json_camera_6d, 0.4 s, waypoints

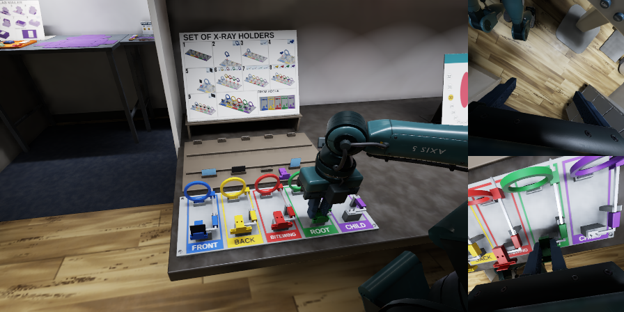R 189 126 511, -1 79 61, 99 -8 12, 17. L -455 205 95, 0 80 60, -87 29 -39, 110. Base. Head -29 37. Camera 463, 0 -80 -60
{"right": {"position": [0.189, 0.126, 0.511], "rotation": [-0.145, -0.606, 0.782, 0.989, -0.085, 0.118], "gripper": 0.017}, "left": {"position": [-0.455, 0.205, 0.095], "rotation": [0.486, 0.527, -0.697, -0.874, 0.294, -0.388], "gripper": 0.110}, "base": [0.000, 0.000, 0.000], "head": [-0.506, 0.647]}

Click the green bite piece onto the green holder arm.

{"right": {"position": [0.189, 0.134, 0.517], "rotation": [-0.145, -0.604, 0.784, 0.989, -0.085, 0.118], "gripper": 0.000}, "left": {"position": [-0.455, 0.205, 0.095], "rotation": [0.486, 0.527, -0.697, -0.874, 0.294, -0.388], "gripper": 0.110}, "base": [0.000, 0.000, 0.000], "head": [-0.504, 0.647]}
